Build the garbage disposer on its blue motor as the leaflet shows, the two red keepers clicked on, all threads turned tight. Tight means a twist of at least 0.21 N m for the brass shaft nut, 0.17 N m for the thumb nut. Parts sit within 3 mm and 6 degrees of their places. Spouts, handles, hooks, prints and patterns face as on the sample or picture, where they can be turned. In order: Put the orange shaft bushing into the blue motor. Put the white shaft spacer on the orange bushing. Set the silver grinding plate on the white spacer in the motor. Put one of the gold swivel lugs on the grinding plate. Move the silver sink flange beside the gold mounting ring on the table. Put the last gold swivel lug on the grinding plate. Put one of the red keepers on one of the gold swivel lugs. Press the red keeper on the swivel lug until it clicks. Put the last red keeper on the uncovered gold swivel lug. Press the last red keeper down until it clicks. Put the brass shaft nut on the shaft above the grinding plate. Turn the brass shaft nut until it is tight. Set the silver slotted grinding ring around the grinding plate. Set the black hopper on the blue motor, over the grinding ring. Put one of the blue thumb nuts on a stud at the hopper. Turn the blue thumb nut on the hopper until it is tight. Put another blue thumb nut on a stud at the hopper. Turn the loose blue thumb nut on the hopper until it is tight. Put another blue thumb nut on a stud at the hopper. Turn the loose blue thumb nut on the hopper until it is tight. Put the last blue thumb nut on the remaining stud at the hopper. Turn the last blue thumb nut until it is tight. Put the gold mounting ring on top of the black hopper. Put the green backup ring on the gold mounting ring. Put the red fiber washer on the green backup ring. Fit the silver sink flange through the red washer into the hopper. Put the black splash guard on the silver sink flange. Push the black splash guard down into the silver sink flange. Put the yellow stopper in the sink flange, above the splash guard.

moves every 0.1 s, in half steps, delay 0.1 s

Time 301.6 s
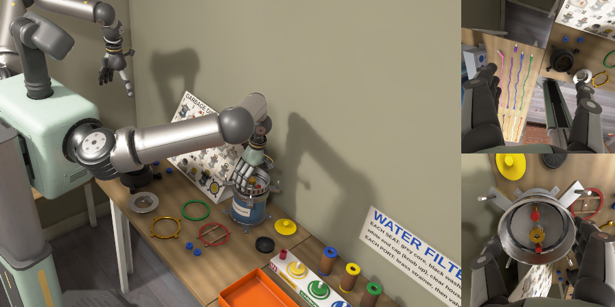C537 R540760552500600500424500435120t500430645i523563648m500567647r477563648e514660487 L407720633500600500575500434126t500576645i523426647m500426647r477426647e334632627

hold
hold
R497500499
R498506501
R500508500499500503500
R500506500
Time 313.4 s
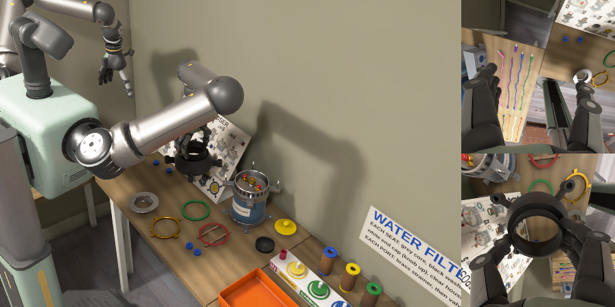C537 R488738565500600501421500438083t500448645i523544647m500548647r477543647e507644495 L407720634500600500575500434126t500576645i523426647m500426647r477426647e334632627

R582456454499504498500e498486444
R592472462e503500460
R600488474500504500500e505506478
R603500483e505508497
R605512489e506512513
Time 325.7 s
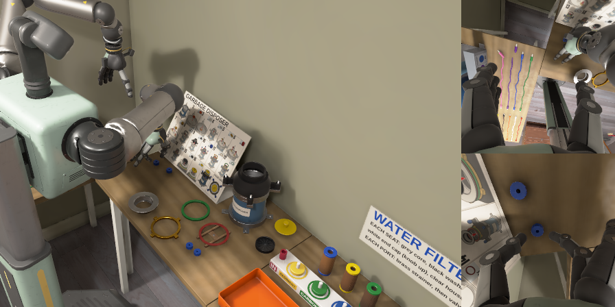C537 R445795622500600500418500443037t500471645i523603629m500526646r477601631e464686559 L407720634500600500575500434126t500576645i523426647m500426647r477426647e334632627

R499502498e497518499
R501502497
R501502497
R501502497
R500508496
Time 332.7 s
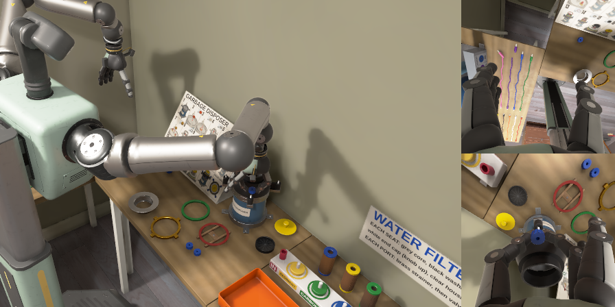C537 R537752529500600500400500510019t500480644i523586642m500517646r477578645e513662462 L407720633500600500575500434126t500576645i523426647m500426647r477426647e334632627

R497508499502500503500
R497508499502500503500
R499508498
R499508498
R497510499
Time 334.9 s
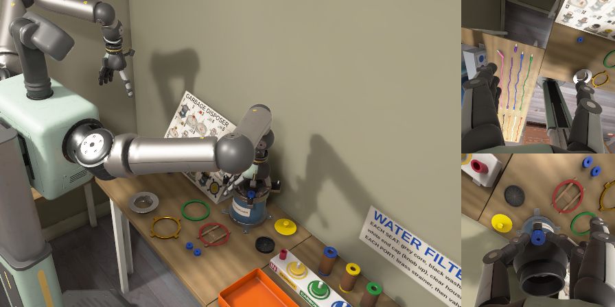C537 R537756528497600501401497510026t500477645i523589640m500521646r477584642e513664462 L407720633500600500575500434126t500576645i523426647m500426647r477426647e334632627

Rt500499500i500510492r500513491
Ri500507495r500511492
Rr500507494
Ri500502498
R495496492499500498500r500501499
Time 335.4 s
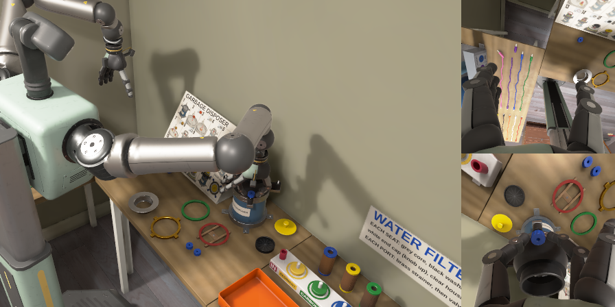C537 R537756529497600501401497510029t500476645i523601630m500522646r477601631e513664462 L407720633500600500575500434126t500576645i523426647m500426647r477426647e334632627

R495494482497500495500i500502498r500504496
R508494483498500494500r500504496
R525496491i500503498r500504496
R521498503i500504496
R504500517i500503498m500499500
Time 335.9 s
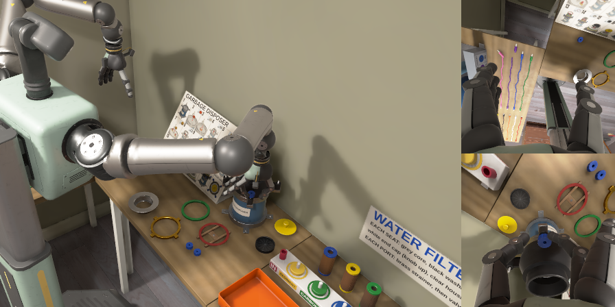C537 R540756526500600500400500510032t500476645i523601631m500526647r477599632e513664460 L407720633500600500575500434126t500576645i523426647m500426647r477426647e334632627

R497500525
R502498529m500494499
R510498527m500492499
R511498521m500490499
R483498514m500489498
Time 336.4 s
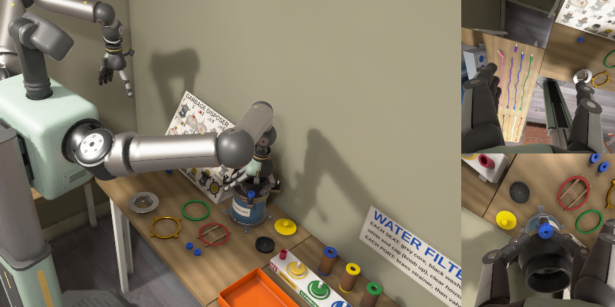C537 R541756532500600500400500510034t500476645i523602630m500528647r477600632e514663466 L407720634500600500575500434126t500576645i523426647m500426647r477426647e334632627

R442498506500500500500m500490498e498492497
R445498493m500496499e497496485
R480496480m500502500
R495500470m500504501
R493500467
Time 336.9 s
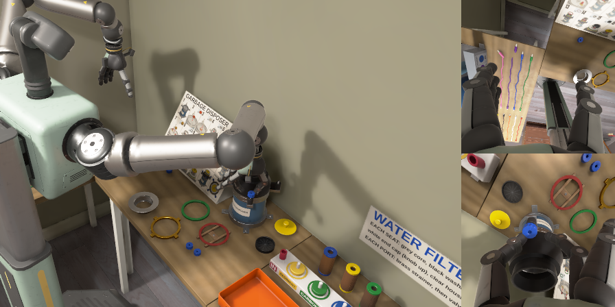C537 R535756531500600500400500509031t500471646i523602630m500520646r477600632e514662464 L407720634500600500575500434126t500576645i523426647m500426647r477426647e334632627

R484500468t500507499
R480498473t500508499
R511498484t500510498
R551498498t500509498
R550500511t500504499
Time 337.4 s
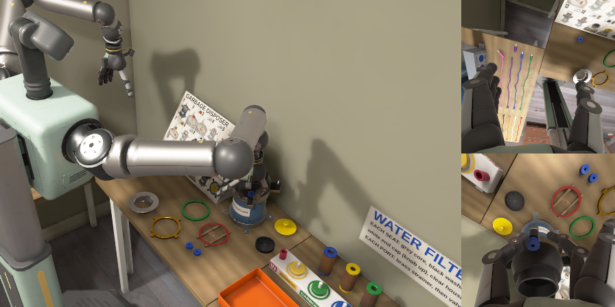C537 R536756525500600500400500510028t500476645i523602630m500522647r477600632e513664458 L407720633500600500575500434126t500576645i523426647m500426647r477426647e334632627

R517500520t500499500
R502498525t500497501
R503498527m500495499
R509498525m500492499
R511498521m500490498
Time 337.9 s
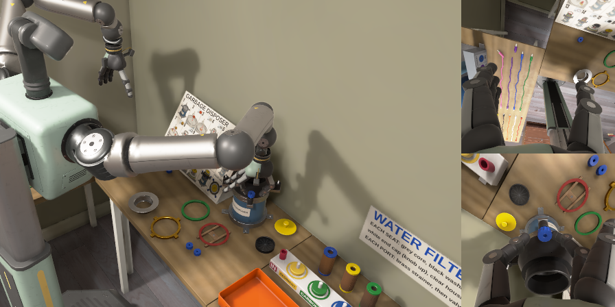C537 R541756531499600499400499509035t500476645i523602630m500529648r477600632e514663466 L407720633500600500575500434126t500576645i523426647m500426647r477426647e334632627

R481498515m500489498
R441498505m500489498e497494492
R446498490m500497499
R479496478m500502500
R494498473
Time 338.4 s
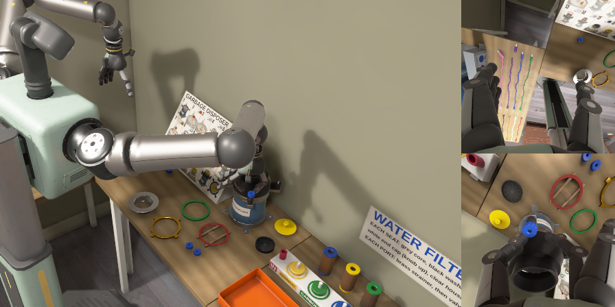C537 R534756533500600500400500509029t500472646i523602630m500519646r477600632e514662465 L407720633500600500575500434126t500576645i523426647m500426647r477426647e334632627

R493500467t500505499m500503501
R485500469t500507498
R481498474t500509498
R511498484t500510497
R552498495t500510498
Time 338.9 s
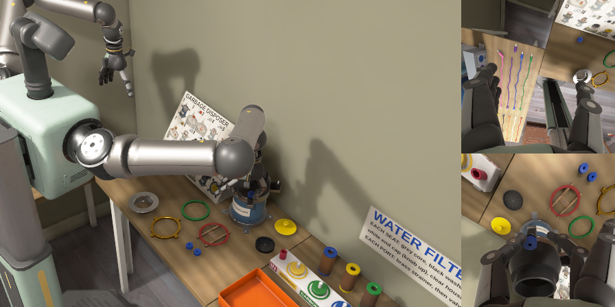C537 R533756525500600500400500510032t500472646i523602630m500522647r477600632e513664458 L408720633500600500575500434126t500576645i523426647m500426647r477426647e334632627

R549498509t500504499
R517500520t500499501
R500498526t500497501
R501498528m500495499
R509498525m500493498
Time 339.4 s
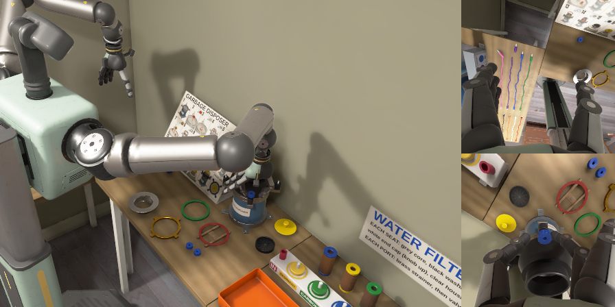C537 R540756529499600499400499509034t500477645i523602630m500529648r477600632e514664463 L407720633500600500575500434126t500576645i523426647m500426647r477426647e334632627

R512498523m500491498
R483498514t500499500m500490497
R441498505m500490498e497494488
R446496490m500497499
R477496479m500502501
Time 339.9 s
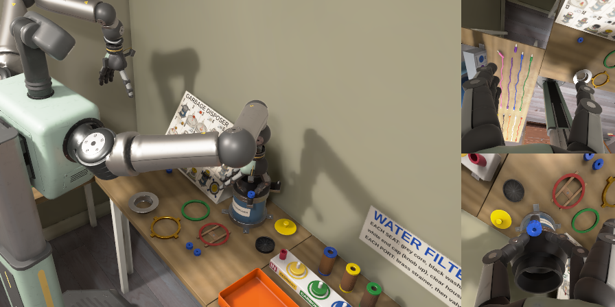C537 R535756533500600500400500509026t500476645i523602630m500519646r477600632e514663466 L408720634500600500575500434126t500576645i523426647m500426647r477426647e334632627

R493498471
R494500468t500505499m500503501
R491500475t500508498
Rt500509498
Rt500510498
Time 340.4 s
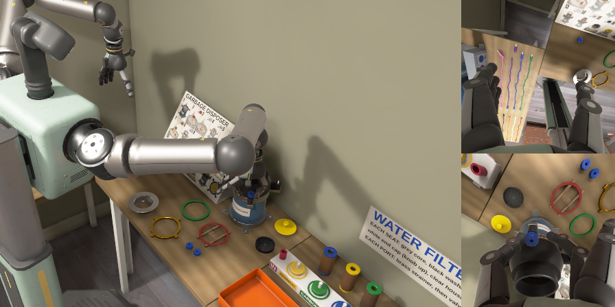C537 R534756528500600500400500509034t500470646i523602630m500522647r477600632e513664460 L408720633500600500575500434126t500576645i523426647m500426647r477426647e334632627

Rt500510498
Rt500511497
R493496500t500511497
R486496493t500512497
R484496486t500512497
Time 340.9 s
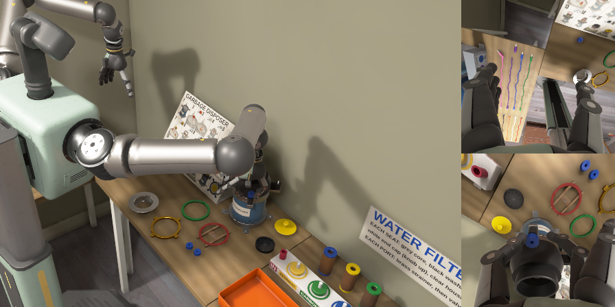C537 R534756527500600500400500510033t500472645i523602630m500522647r477600632e513664460 L408720633500600500575500434126t500576645i523426647m500426647r477426647e334632627

R518496491t500513497
R555496500
R544498512t500504499
R512500518t500495501
R500498526t500493502
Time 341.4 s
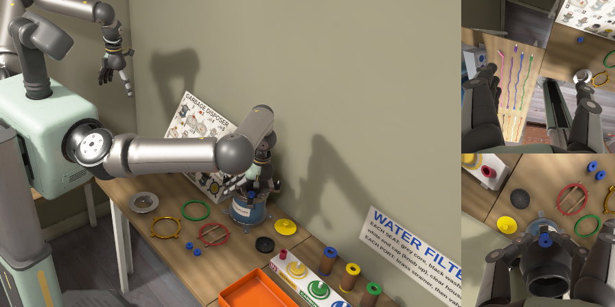C537 R540756526499600499400499509026t500483643i523602630m500527647r477600632e513664462 L407720633500600500575500434126t500576645i523426647m500426647r477426647e334632627

R503498527t500493502m500494499
R511498524m500492498
R509498521m500490498
R473498513m500489498e499492506
R439498501m500490498
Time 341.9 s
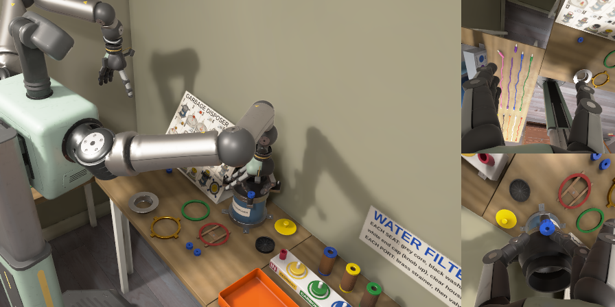C537 R541756533500600500400500510030t500476645i523602630m500524647r477600632e514663468 L407720634500600500575500434126t500576645i523426647m500426647r477426647e334632627

R452496488m500498500
R484496479m500503501
R495500470m500504501
R490500466t500505499
R482500469t500507498
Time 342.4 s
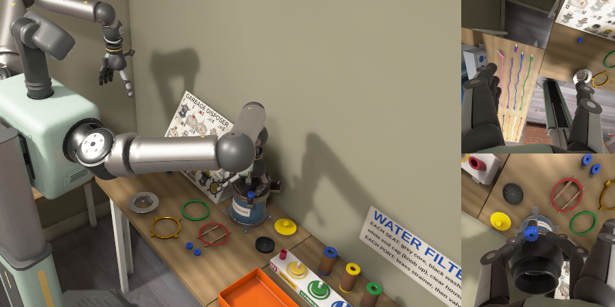C537 R535756529500600500400500509035t500469646i523602630m500522647r477600632e513664461 L408720634500600500575500434126t500576645i523426647m500426647r477426647e334632627

R484498475t500509498
R520498487t500510498
R557498499t500510498
R545500511t500504499
R511500521t500499500
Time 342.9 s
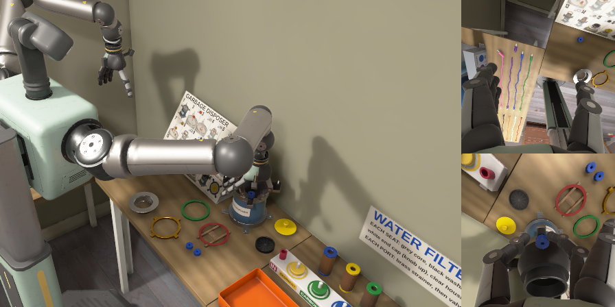C537 R540756526499600499400499510029t500479644i523602630m500525647r477600632e513664461 L407720633500600500575500434126t500576645i523426647m500426647r477426647e334632627

R500498526t500497501
R503498527m500494499
R511498524m500492498
R509498521m500491498
R474498512t500499500m500489498e500494507
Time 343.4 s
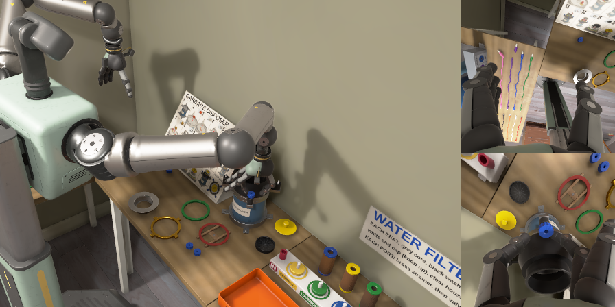C537 R542756533499600500400500509033t500477645i523602630m500527647r477600632e514663468 L407720634500600500575500434126t500576645i523426647m500426647r477426647e334632627

R439498501e497494488
R449498488m500498500
R483496478m500502500
R495500470m500503500
R491500468t500506499
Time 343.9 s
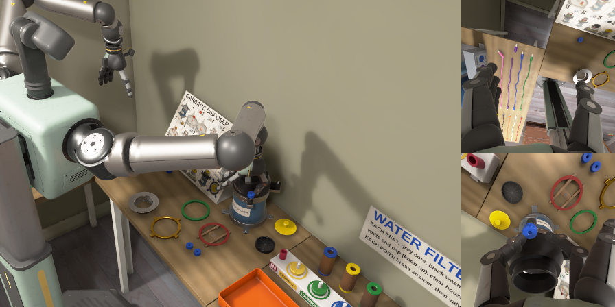C537 R535756531500600500400500509032t500470646i523602630m500520646r477600632e514663464 L407720634500600500575500434126t500576645i523426647m500426647r477426647e334632627

R482498469t500508498
R484498475t500509498m500501501
R520498487t500511498
R557498499t500509498
R545500511t500503499
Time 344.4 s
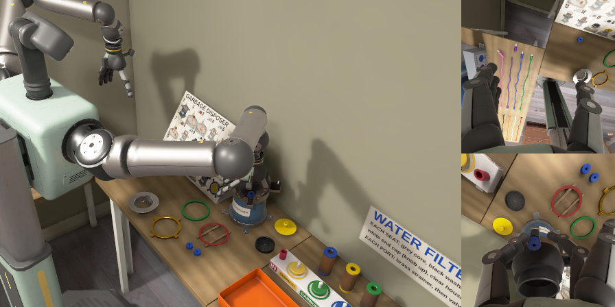C537 R537756525500600500400500510028t500477645i523602630m500523647r477600632e513665458 L407720633500600500575500434126t500576645i523426647m500426647r477426647e334632627

R511500521t500499500
R500498526t500497501m500497499
R503498527m500494499
R511498524m500492498
R509498521m500490498
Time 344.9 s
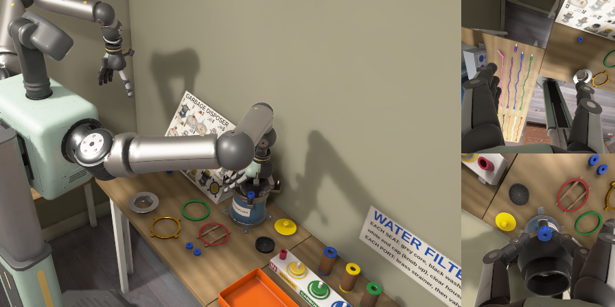C537 R541756530499600500400499509035t500477645i523602630m500529648r477600631e514664465 L407720633500600500575500434126t500576645i523426647m500426647r477426647e334632627

R474498512t500499500m500489497
R439498501m500490498e497494488
R449496488m500498500
R483496478m500503501
R495500470
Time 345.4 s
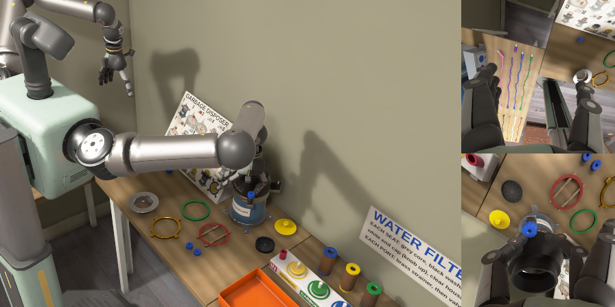C537 R534756532500600500400500509030t500472646i523602630m500519646r477600631e514663465 L407720633500600500575500434126t500576645i523426647m500426647r477426647e334632627

R492500469t500506499
R490500478t500508498
Rt500509498
Rt500510498
Rt500510498
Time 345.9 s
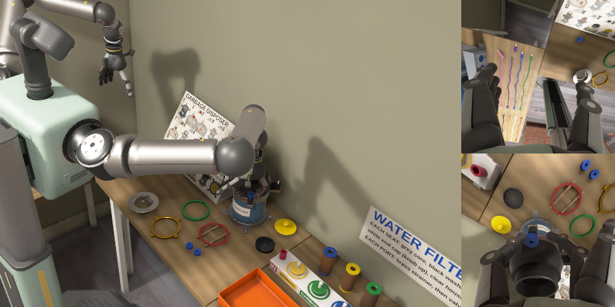C537 R534757527500600500400500510034t500471646i523602630m500522646r477600631e513664460 L408720633500600500575500434126t500576645i523426647m500426647r477426647e334632627

Rt500511497
R491496497t500511497
R482496490t500512497
R492496488t500512497
R532496494t500513497
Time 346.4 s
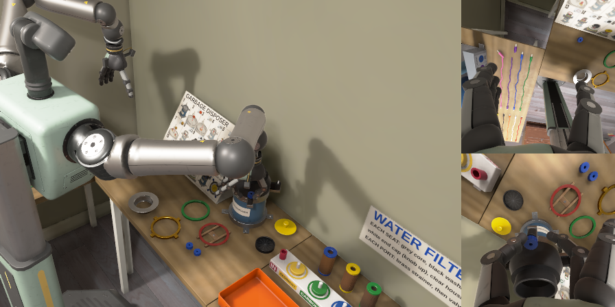C537 R533757526500600500401500510031t500474645i523602630m500522646r477600631e513664459 L408720633500600500575500434126t500576645i523426647m500426647r477426647e334632627

R554496503r500504496
R535500513t500501500
R507500522t500494502
R500498526t500492502
R506498527m500493499
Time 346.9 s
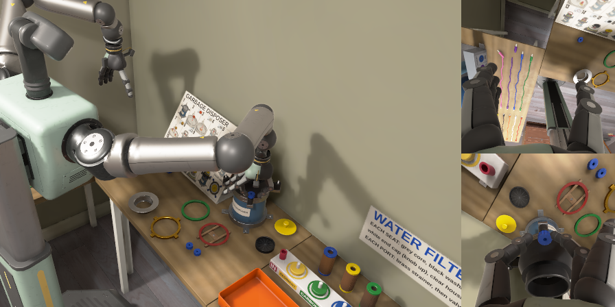C537 R540757528499600499400499509030t500481644i523602630m500528648r477600631e514664463 L407720633500600500575500434126t500576645i523426647m500426647r477426647e334632627

R512498523
R499498517m500490498
R460498509m500490498
R440498499m500492498e497496488
R462496486m500500499
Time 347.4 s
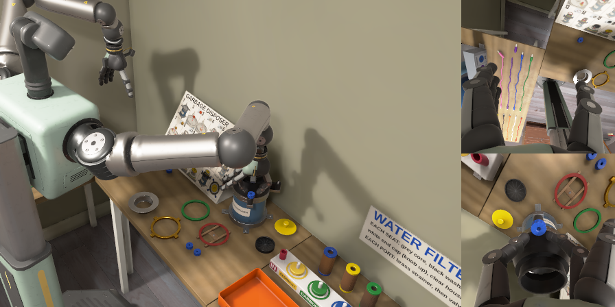C537 R537757533500600500400500509026t500476645i523602630m500520646r477600631e514664467 L408720634500600500575500434126t500576645i523426647m500426647r477426647e334632627

R489498476m500503501
R494500468t500504499
R488500467t500506499
R482500469t500508498
R492498477t500510498m500501500
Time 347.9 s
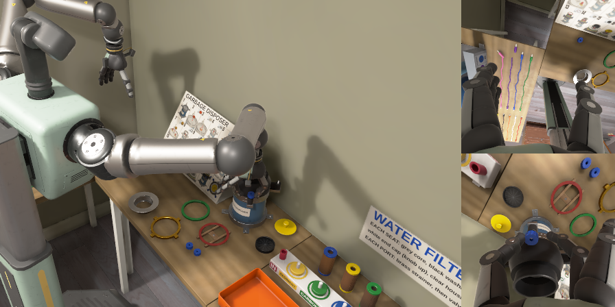C537 R534757528500600500400500509035t500469646i523602630m500522647r477600631e513664460 L408720633500600500575500434126t500576645i523426647m500426647r477426647e334632627

R532498491t500511498
R557498504
R536500515t500501500
R506500520t500498501
R500498526t500497501m500495499
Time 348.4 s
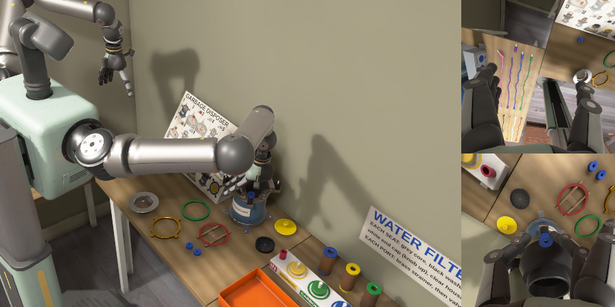C537 R540757527499600499400499509031t500479644i523602630m500528647r477600631e513665462 L407720633500600500575500434126t500576645i523426647m500426647r477426647e334632627

R505498526m500493499
R512498523t500498500m500491498
R499500517m500490498
R456500509m500489498e498492501
R432498498m500492498
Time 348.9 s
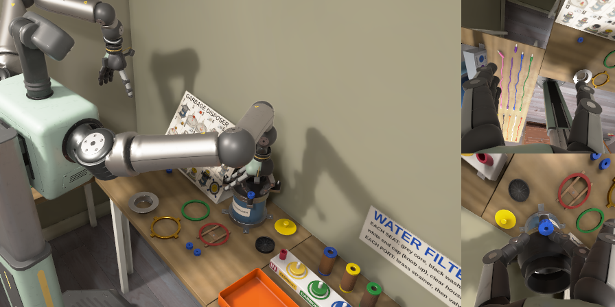C537 R540757533499600499400500510029t500476645i523602630m500523646r477600631e514664468 L408720634500600500575500434126t500576645i523426647m500426647r477426647e334632627

R457494485m500499500
R488496477m500503501
R494500468t500506499m500504501
R487500465t500508498
R478500466t500511498
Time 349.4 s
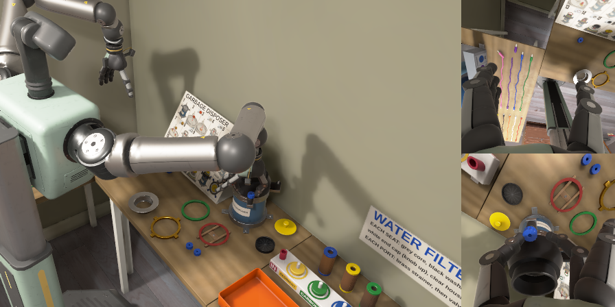C537 R534757530500600500400500509036t500467646i523602630m500521646r477600631e513664462 L408720634500600500575500434126t500576645i523426647m500426647r477426647e334632627

R491498475t500513497
R540496491t500514497
R567498504t500512497
R543500515t500502500
R509500521t500497501
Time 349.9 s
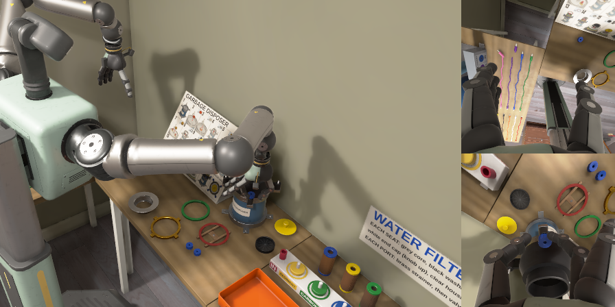C537 R541757526499600499400499510028t500481644i523602630m500527647r477600631e513665461 L407720633500600500575500434126t500576645i523426647m500426647r477426647e334632627

R501498528t500495501
R507500529t500496501m500491499
R515500526m500489499
R500498522m500486498
R454498510m500484497
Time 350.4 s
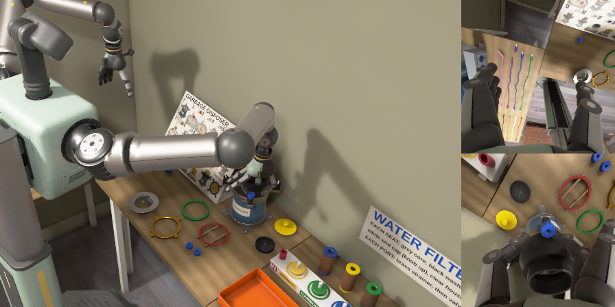C537 R542757532499600500400499509035t500476645i523602630m500529648r477600631e514664467 L407720634500600500575500434126t500576645i523426647m500426647r477426647e334632627

R430498498m500489497e496496483
R453496485m500500499
R485496476m500505501
R493500467t500505499
R491500463t500507498
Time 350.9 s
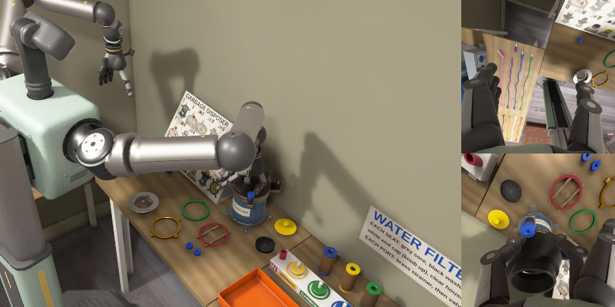C537 R534757532500600501400500509033t500470646i523602630m500520646r477600631e514664464 L407720634500600500575500434126t500576645i523426647m500426647r477426647e334632627

Rt500509498
Rt500512497
Rt500515497
Rt500516496
R491500494t500517496
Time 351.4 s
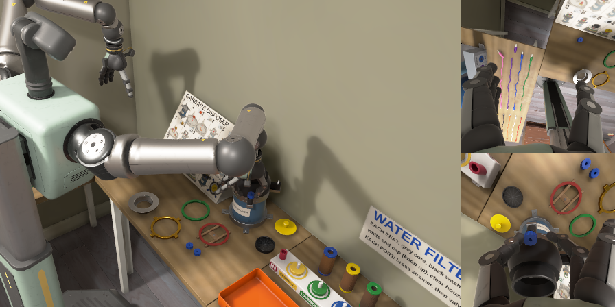C537 R534757528500600500400500509036t500468646i523602630m500522647r477600631e513664460 L408720633500600500575500434126t500576645i523426647m500426647r477426647e334632627

R488500493t500518496
R480498487t500518495
R489498483t500519495
R513498487t500520495
R528498503
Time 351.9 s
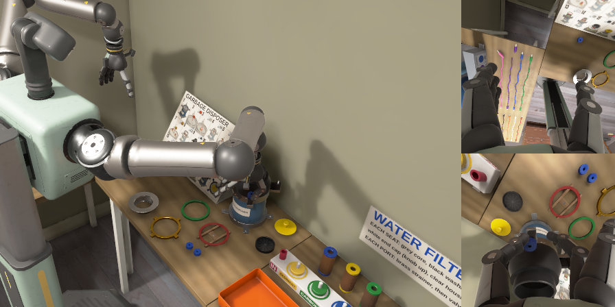C537 R533757525500600500400500510025t500479644i523602630m500522647r477600631e513665457 L408720633500600500575500434126t500576645i523426647m500426647r477426647e334633627

R521500525
R508500531500476500500t500501500
R503496527503436498500t500497501e502486525
R499496524503406498500t500494502e500484519
R494498520502396499500t500493502e500486514
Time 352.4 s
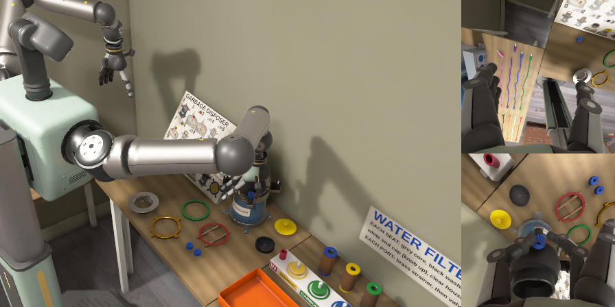C537 R538757527500600500404500472021t500484643i523602630m500522647r477600631e513663463 L408720633500600500575500434126t500576645i523426647m500426647r477426647e334632627

R491500508500416500500t500495502
R492498498500458500500t500495502
hold
Rt500496501
hold
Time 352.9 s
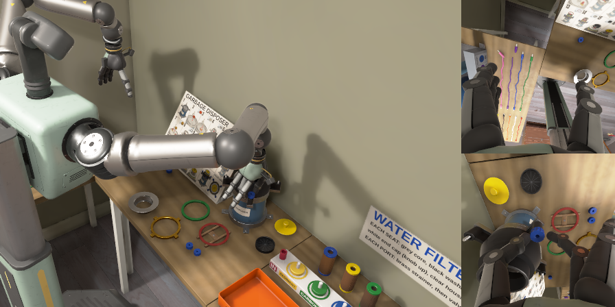C537 R537757529500600500422499438027t500478645i523602630m500522647r477601631e513662464 L407720633500600500575500434126t500576645i523426647m500426647r477426647e334632627

hold
hold
R498498501
hold
hold
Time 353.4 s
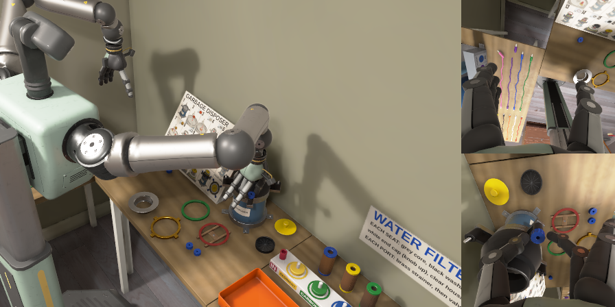C537 R537757529500600500422499438029t500476645i523602630m500522647r477601631e513662463 L407720633500600500575500434126t500576645i523426647m500426647r477426647e334632627

hold
hold
Rt500504500m500496500r500502498
Rt500505500m500495500
Rt500505500m500495500
Rt500505500m500495500
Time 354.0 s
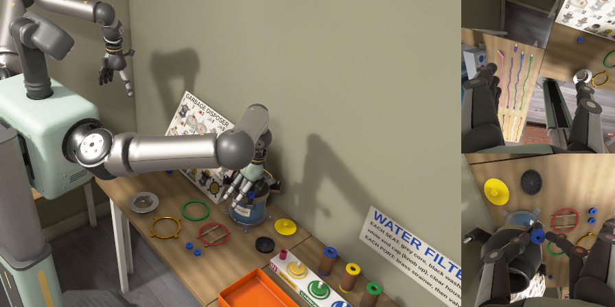C537 R537757529500600500422499438022t500479645i523602630m500519647r477600632e513662463 L407720633500600500575500434126t500576645i523426647m500426647r477426647e334632627

Rt500505498m500493497
Rt500513495i500498502m500480492r500500499
Rt500521490i500495504m500470484r500497503
Ri500492506m500469484r500494504
Rt500522490i500493506m500469484r500494504
Ri500493505m500468483r500494504
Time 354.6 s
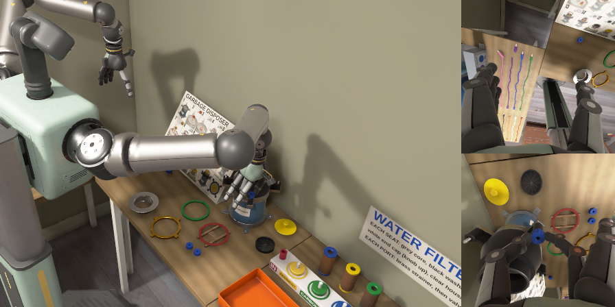C537 R537757529500600500422499438018t500481644i523595635m500517646r477594636e513662464 L408720633500600500575500434126t500576645i523426647m500426647r477426647e334632627

Rt500522490i500493504r500493504
Ri500493504r500493504
R497496499500508500500i500493504r500493504
R497496499500524500500i500493504r500493504
R497496499500534500500i500493504r500493504
